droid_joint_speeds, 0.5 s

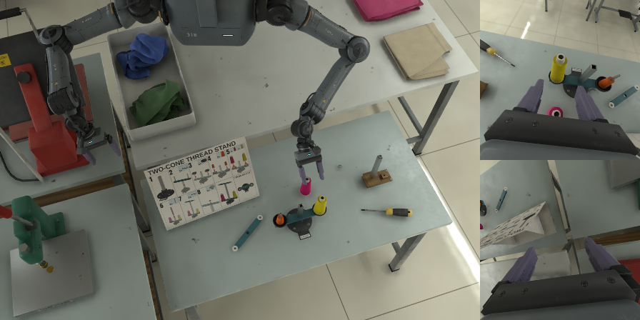R joints 60 71 -61 99 -75 2 -80, 484 -388 343, 17 28 -94, 27 -94 -23, 94. L joints 2 62 -48 108 14 -51 -103, 462 401 174, 68 25 -69, 35 -94 0, 62. Torso joints 547. Base. Camera 1384 242 1899, -50 -7 -86, -6 100 -4

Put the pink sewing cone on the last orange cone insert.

[0.00, 0.00, 0.00, 0.00, 0.00, 0.00, 0.00, 0.00, -0.12, -0.09, -0.21, -0.03, 0.31, 0.02, -0.15, 0.34, 0.000, 0.000, 0.000, 0.000]
